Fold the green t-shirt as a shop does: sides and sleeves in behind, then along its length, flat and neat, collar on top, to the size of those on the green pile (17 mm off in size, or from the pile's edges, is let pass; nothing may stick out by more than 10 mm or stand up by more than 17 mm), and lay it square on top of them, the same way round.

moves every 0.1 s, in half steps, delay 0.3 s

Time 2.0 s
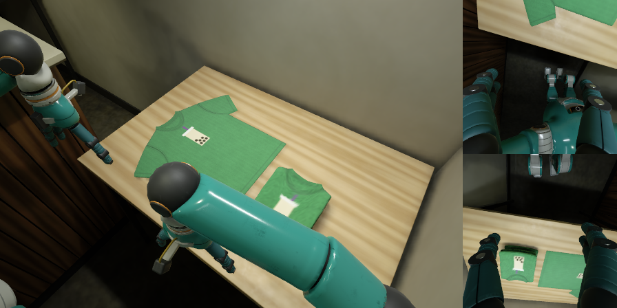C551 R480637300500600500409500542126t500425646i512574647m488574647e543597263 L413619352500600499591500458126t500575645i512426647m488426647e350596332

hold
B503502498
B511509493
B522517486
B532524480
B538528476
B539529476
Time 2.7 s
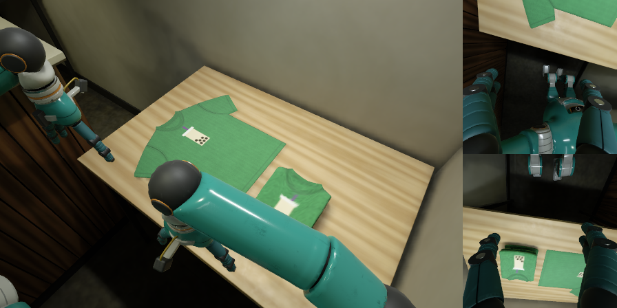C551 R481637302500600500410500544126t500425646i512574647m488574647e542597264 L414618354500600500590500457126t500575645i512426647m488426647e350595335

B536527477
B530522481
B520515487
B509506495
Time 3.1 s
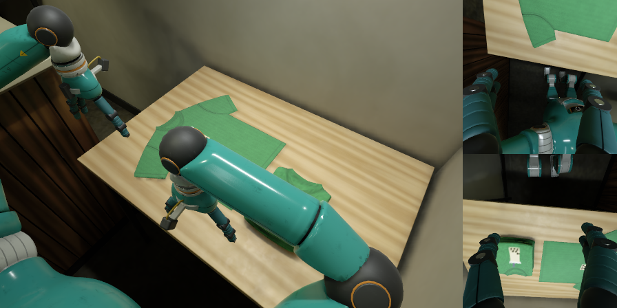C551 R482637318500600500413500550126t500425646i512574647m488574647e541597275 L419619376500600499587500451126t500575645i512426647m488426647e354596358

hold
B499500500
B500501499
B503502498
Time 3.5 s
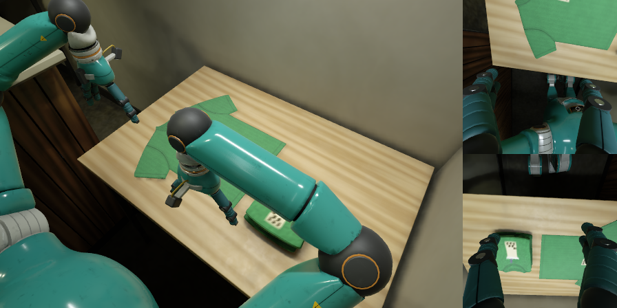C551 R483637326500600499415500552126t500425646i512574647m488574647e540597282 L422619385500600499585500448126t500575645i512426647m488426647e357596372

B504503498
B504503497
B505504497
B506504497
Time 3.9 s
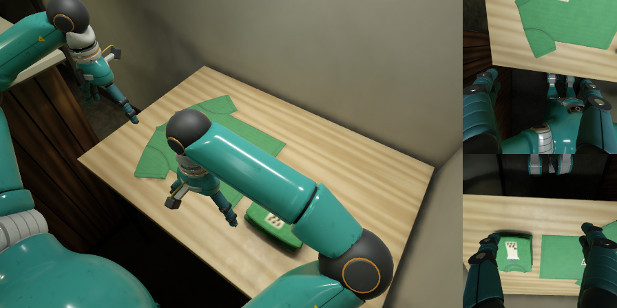C551 R483637326500600500415500553126t500425646i512574647m488574647e540597282 L422619385500600499585500448126t500575645i512426647m488426647e357596372

B506505496
B506505496
B507505496
B507505495
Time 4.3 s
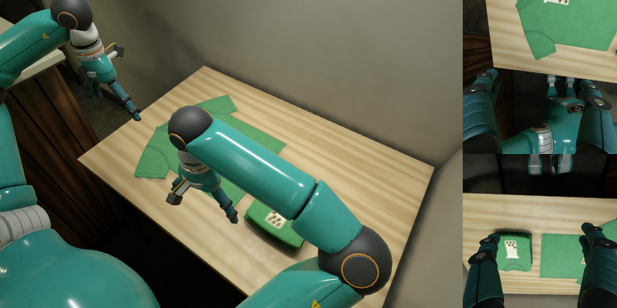C551 R483637328500600500416500553126t500425646i512574647m488574647e540597283 L423619388500600499585500447126t500575645i512426647m488426647e358596376

B507506495
B508506495
B509506495
B509507494
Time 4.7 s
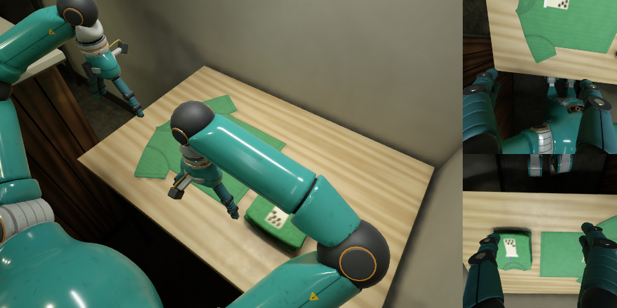C551 R484637330500600500416500555126t500425646i512574647m488574647e540597285 L425619391500600499584500446126t500575645i512426647m488426647e359596380

B508507494
B508507495
B508506495
B509506495
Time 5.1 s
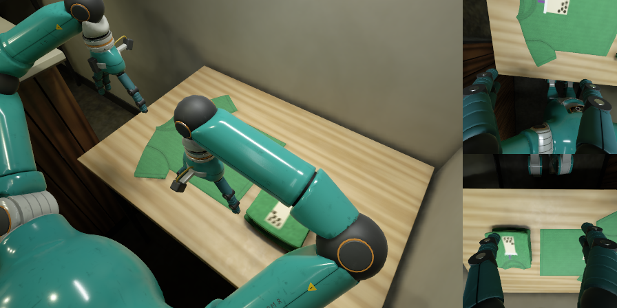C551 R485637334500600500417500556126t500425646i512574647m488574647e540597288 L426619396500600499583500444126t500575645i512426647m488426647e361596385

B509506494
B508507495
B508507495
B508506495
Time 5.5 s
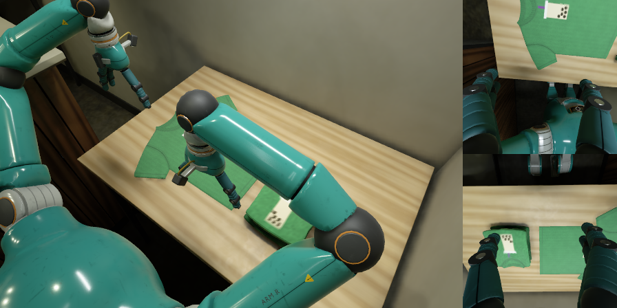C551 R485637337500600500418500557126t500425646i512574647m488574647e540597290 L428619400500600499582500443126t500575645i512426647m488426647e362596391

B507505495
B506505496
B506505496
B506504496
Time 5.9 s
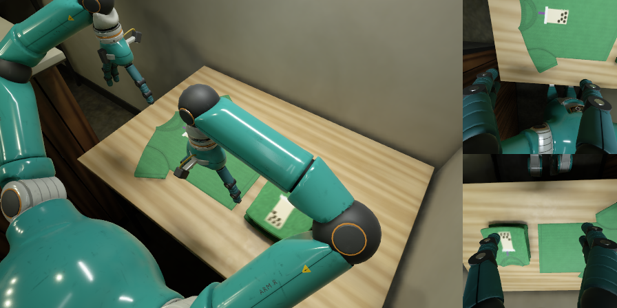C551 R486637341500600500419500559126t500425646i512574647m488574647e540597293 L430619404500600499581500442126t500575645i512426647m488426647e364596396

B506504497
B505504497
B504503497
B503502498
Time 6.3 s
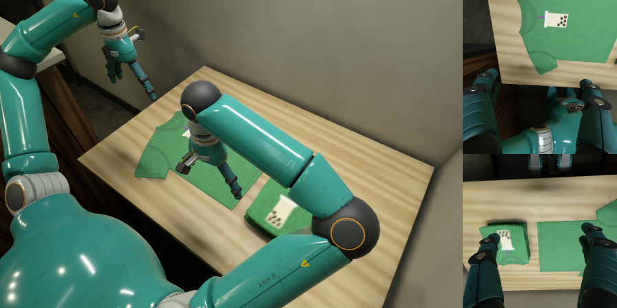C551 R487637343500600500420500560126t500425646i512574647m488574647e540597295 L431619407500600499581500441126t500575645i512426647m488426647e365596400

B502502499
hold
B501501499
hold
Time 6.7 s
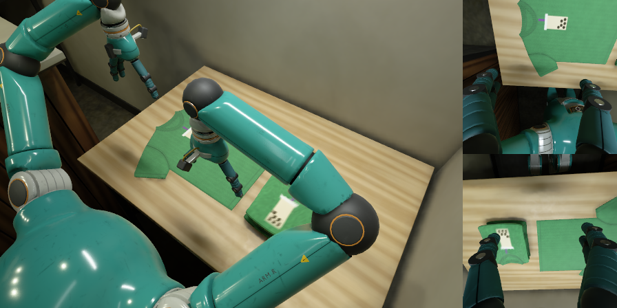C551 R487637345500600500420500560126t500425646i512574647m488574647e540597296 L432619409500600499580500440126t500575645i512426647m488426647e366596403

hold
hold
hold
hold
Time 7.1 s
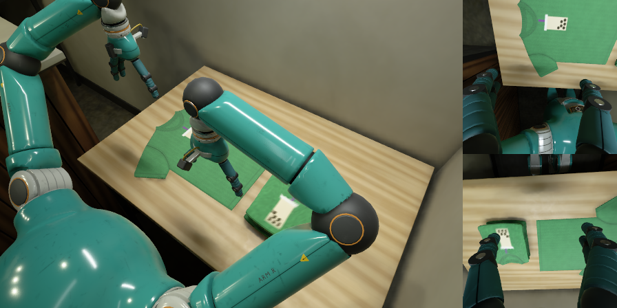C551 R487637345500600500420500560126t500425646i512574647m488574647e540597296 L432619410500600499580500440126t500575645i512426647m488426647e366596404

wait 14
R507500508500496500500t500506500i500494500m500494500 L503500506500496500500t500493500i500507500m500507500
R512500519500492500500t500512500i500488500m500488500 L508500514500492500500t500488500i500512500m500512500
R519500527500488500500t500511500i500489500m500489500 L513502521500488500500t500489500i500511500m500511500
R523500532500486500500t500509499i500490499m500490499 L516502525500486500500t500491500i500511500m500511500
R526502535500482500500t500507500i500489500m500489500 L517502530500484500500t500493500i500511500m500511500
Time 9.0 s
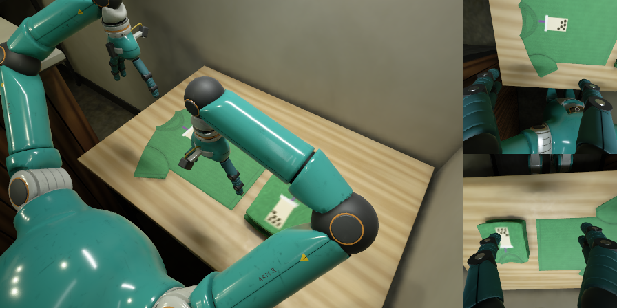C551 R488637346500600500419500559124t500429646i512570647m488570647e540598297 L432619411500600499581500442123t500571646i512430647m488430647e367595404

R529502542500480500500t500506500i500489500m500489500 L518502533500480500500t500494500i500511500m500511500
R533502547500478500500t500506500i500488500m500488500 L521504535500478500500t500494500i500511500m500511500
R534504549501476498500t500507500i500489500m500489500e495510520 L522506538500476500500t500494500i500511500m500511500
R536504550501476498500t500507500i500489500m500489500e494510522 L523508541500474500500t500493500i500511500m500511500
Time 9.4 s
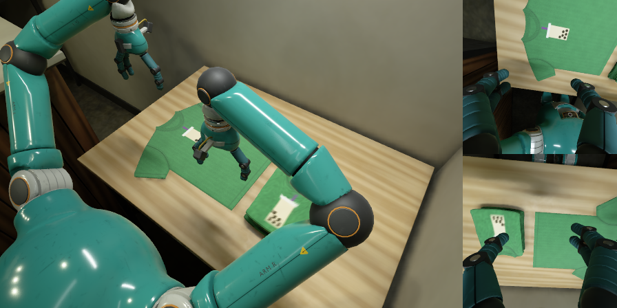C551 R493637353500600499413500549097t500441646i512555647m488555647e541600300 L436619416500600499587500451097t500559646i512445647m488445647e370595404

R536504550501474498500t500508500i500488500m500488500e494514527 L523510541503474499500t500492500i500511500m500511500
R537506553502472501500t500509500i500488500m500488500e494514527 L525512542503472499500t500491500i500512500m500512500
R538508554502470501500t500509500i500495500m500495500e490504522 L524514543500470500500t500491500i500505500m500505500
R538510554501468498500t500509500i500495500m500495500e486500520 L522516542500470500500t500491500i500505500m500505500
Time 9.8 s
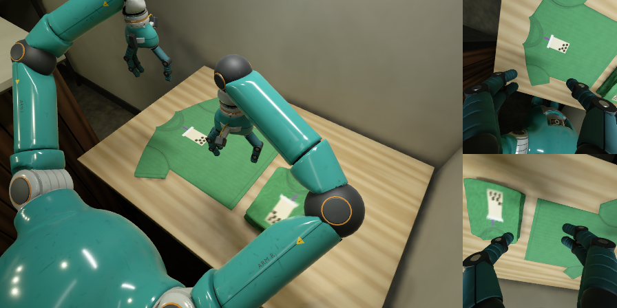C551 R500638363500600499406500535078t500448646i512544647m488544647e540603305 L440620424500600498594500466079t500553646i512456647m488456647e376595405

R537510553501468498500t500509500e484502523 L522520542500468500500t500491500i500504500m500504500
R536512550501468498500t500502499i500497499m500497499 L520522541503468499500t500500499i500502499m500502499
R536514550501466498500t500512498i500489498m500489498 L520524541502466501500t500492498i500509498m500509498
R533516547502466501500t500505500i500499500m500499500 L518528540500466500500t500496500i500501500m500501500
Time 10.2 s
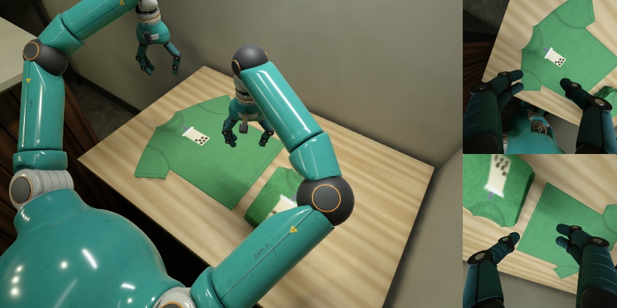C551 R509640376500600499401500510056t500460646i512533647m488533647e538605310 L446624434500600499600500490057t500541646i512466647m488466647e383596406

R533518544502466501500t500502500i500501500m500501500 L518530538501466498500t500495500
R531518543501466498500t500500501i500504501m500504501 L514532536501468498500t500495500i500502500m500502500
R526518540501466498500 L514534533500468500500t500498500i500499500m500499500
R524520534501468498500 L512536532502468501500
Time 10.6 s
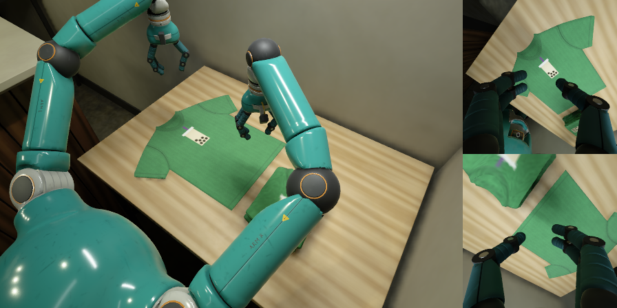C551 R517643386499600499401499485042t500468645i512528646m488528646e535608317 L450630443500600499599500516046t500534645i512471646m488471646e390598407

R525522533501468498500 L511538529502468501500
R522522531501468498500 L508538527500468500500
R516522528500470500500 L507540525501470498500e510510506
R517522523502470501500 L508540523501472498500
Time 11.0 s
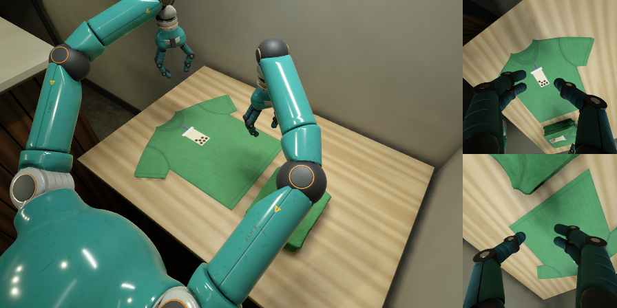C551 R523647394500600499408500461045t500468646i512531647m488531647e531612323 L453637450500600500592500539044t500532645i512470646m488470646e394601409

R516522521503472499500e491506511 L505538519500472500500
R512522519501474498500 L504538518500474500500
R509520517501474498500 L502538517500476500500
R508520514500478500500 L501536514500478500500
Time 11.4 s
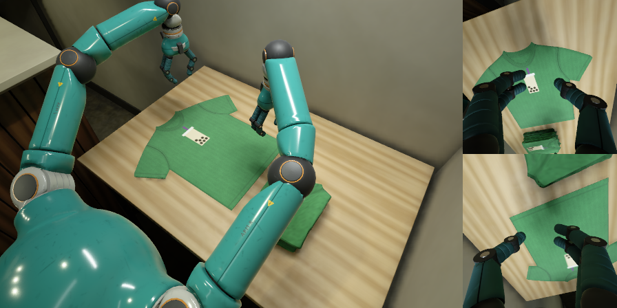C551 R527652400499600500419499441045t500468646i512531647m488531647e528615328 L454646455500600499581500559045t500532645i512470646m488470646e397604410

R507520511500480500500 L501534510500480500500
R507518508500482500500 L500530509503482499500
R506514506500484500500 L498526508502484501500
R504512505500488500500 L499522506500488500500
